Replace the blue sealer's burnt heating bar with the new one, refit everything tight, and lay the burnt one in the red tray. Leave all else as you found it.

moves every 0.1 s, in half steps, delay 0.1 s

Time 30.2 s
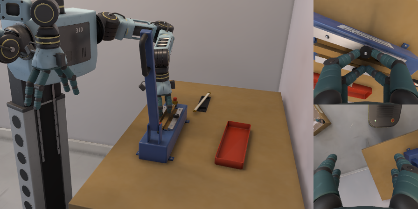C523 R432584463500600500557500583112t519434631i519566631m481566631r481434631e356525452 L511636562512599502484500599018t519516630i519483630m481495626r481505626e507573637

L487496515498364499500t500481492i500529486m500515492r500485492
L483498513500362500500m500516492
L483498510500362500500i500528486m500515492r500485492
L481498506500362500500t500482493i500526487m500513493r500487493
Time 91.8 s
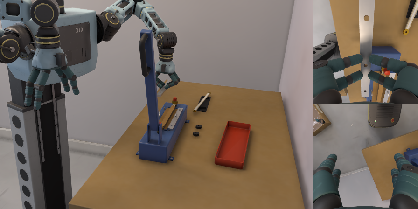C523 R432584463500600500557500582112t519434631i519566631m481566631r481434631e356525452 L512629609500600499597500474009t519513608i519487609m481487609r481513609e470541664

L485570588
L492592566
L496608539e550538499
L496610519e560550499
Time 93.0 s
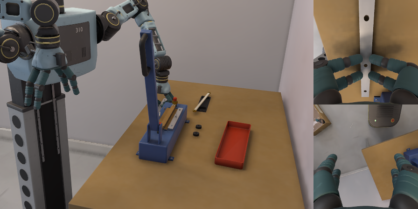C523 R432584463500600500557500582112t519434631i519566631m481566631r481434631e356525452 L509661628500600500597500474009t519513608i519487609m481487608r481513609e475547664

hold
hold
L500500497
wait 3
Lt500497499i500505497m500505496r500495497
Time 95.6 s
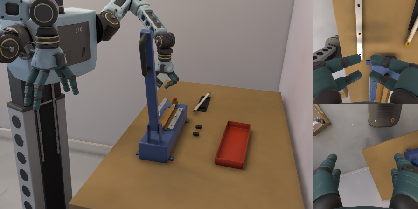C523 R432584463500600500557500582112t519434631i519566631m481566631r481434631e356525452 L512631613501600500597500474015t519516609i519484609m481484608r481516609e467538664

L526494356
L525498355
L525500355
L524502356
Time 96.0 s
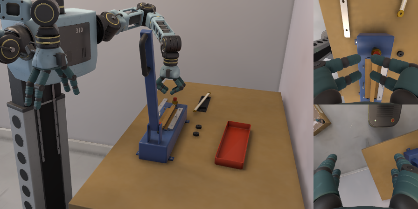C523 R432584463500600500557500582112t519434631i519566631m481566631r481434631e356525452 L517630588500600501597500474015t519516609i519484609m481484608r481516609e487556659

L522506358e589608389
L519522373
L515542395
L510550428
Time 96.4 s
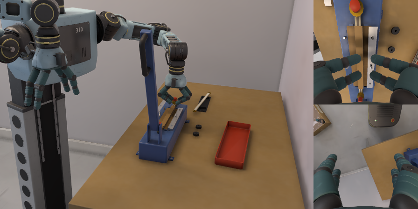C523 R432584463500600500557500583112t519434631i519566631m481566631r481434631e356525452 L521632564500600500597501474015t519516609i519484609m481484608r481516609e504575641

L506546462
L501532486
hold
hold
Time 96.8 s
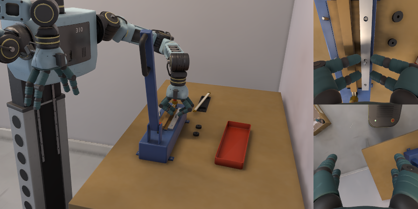C523 R432584463500600500557500583112t519434631i519566631m481566631r481434631e356525452 L523640557500600500597500474015t519516609i519484609m481484608r481516609e507583632

hold
hold
L499502502
L498506503
L499512504
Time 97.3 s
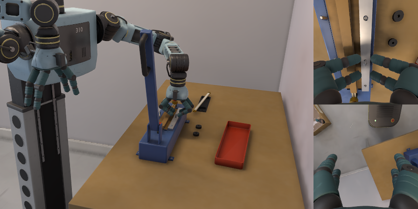C523 R432584463500600500557500582112t519434631i519566631m481566631r481434631e356525452 L522640557500600500597500474015t519516609i519484609m481484608r481516609e507583632

L499514504
L499514502
L499512502
L498510499500500500500
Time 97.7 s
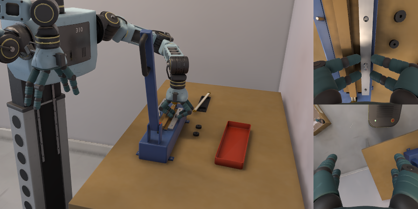C523 R432584463500600500557500582112t519434631i519566631m481566631r481434631e356525452 L522643557500600500597500474015t519516609i519484609m481484608r481516609e507583632

hold
Li500499501m500499501
Li500499501
hold
Lt500499500i500500501m500500501r500499500
Lt500495500i500504501m500504501r500495500
hold
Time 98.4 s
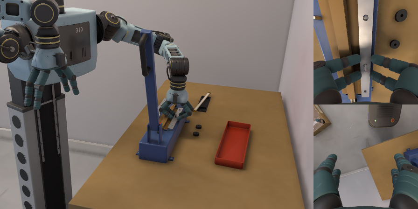C523 R432584463500600500557500582112t519434631i519566631m481566631r481434631e356525452 L523643557500600500597500474015t519516609i519485608m481485608r481515609e507584631

Lt500495500i500505500m500505500r500495500
Lt500501500i500505500m500505500r500501500
Lt500499498i500502498m500502498r500498498
Lt500497497i500504496m500504496r500495496
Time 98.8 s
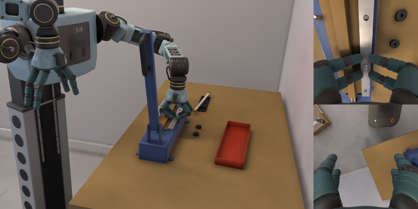C523 R432584463500600500557500582112t519434631i519566631m481566631r481434631e356525452 L522643557500600500597500474009t519513610i519488610m481488610r481513610e507584631

L500502503t500494496i500505495m500505495r500492494
Lt500495497i500506496m500506496r500492495
Lr500493496
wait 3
L499496502
L499490502
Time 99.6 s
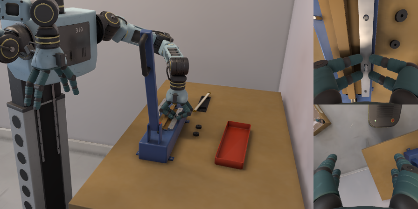C523 R432584463500600500557500582112t519434631i519566631m481566631r481434631e356525452 L522643557500600500597500474009t519513609i519487609m481487609r481513609e506584632

L499478502
L499466502
L497458500
L497452500
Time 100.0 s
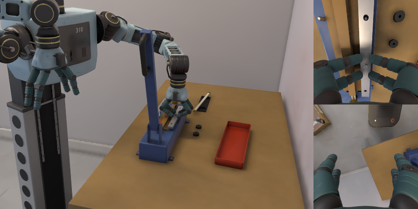C523 R432584463500600500557500582112t519434631i519566631m481566631r481434631e356525452 L523640557500600500597500474009t519512609i519487609m481487609r481512609e507583632

L510452507
L527454520
L552462541
L575472560
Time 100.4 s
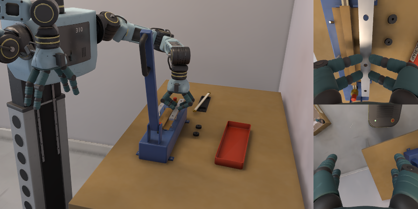C523 R432584463500600500557500583112t519434631i519566631m481566631r481434631e356525452 L524633558500600500597500474009t519512609i519487609m481487609r481512609e507580633

L593482573
L601490582
L606496582
L606500582
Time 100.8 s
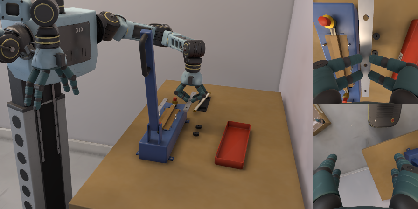C523 R432584463500600500557500583112t519434631i519566631m481566631r481434631e356525452 L539629569500600500597500474009t519512609i519487609m481487609r481512609e505576638

L603510580
L597526578
L583552566
L565580553
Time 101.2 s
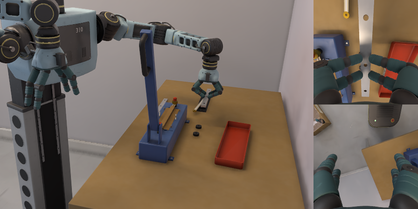C523 R432584463500600500557500582112t519434631i519566631m481566631r481434631e356525452 L558631584499600500597501474009t519512609i519487609m481487609r481512609e505574639

L544602535
L523614519
L509608509
L500590503
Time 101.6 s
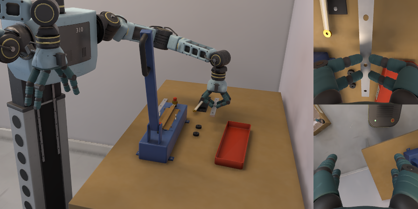C523 R432584463500600500557500582112t519434631i519566631m481566631r481434631e356525452 L567647591499600500597501474009t519512609i519487609m481487609r481512609e506579635

L497564500
L496540499
L496520499
hold
